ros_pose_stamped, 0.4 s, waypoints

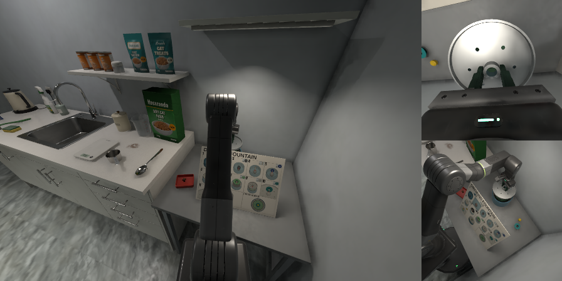R 712 -83 180, 0 0 -100, 27 96 0, 36. Base. Camera -78 3 720, 82 4 -57, 5 -100 0
pose: {position: {x: 0.7116, y: -0.0831, z: 0.1804}, orientation: {x: 0.138, y: 0.990, z: 0.002, w: 0.000}}
gripper: {position: 0.0356}
base: {forward: 0.0000, left: 0.0000, turn_left: 0.000}

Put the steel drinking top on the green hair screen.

pose: {position: {x: 0.7128, y: -0.0874, z: 0.1725}, orientation: {x: 0.139, y: 0.990, z: 0.001, w: 0.001}}
gripper: {position: 0.0000}
base: {forward: 0.0001, left: -0.0001, turn_left: 0.000}
